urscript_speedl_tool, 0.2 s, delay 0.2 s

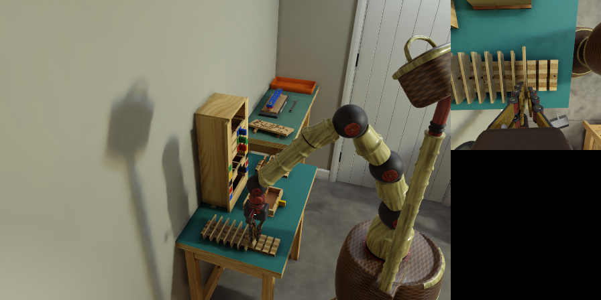R 92 1196 1102, 0 100 0, 93 0 -36, 5. Base. Camera 1268, -2 56 82, 100 3 0

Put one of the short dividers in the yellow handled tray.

speedl(in_tool([0.114, 0.005, 0.000, -0.01, -0.01, -0.66]), a=5)
rq_move(255)
set_base([0.000, 0.000, 0.00])
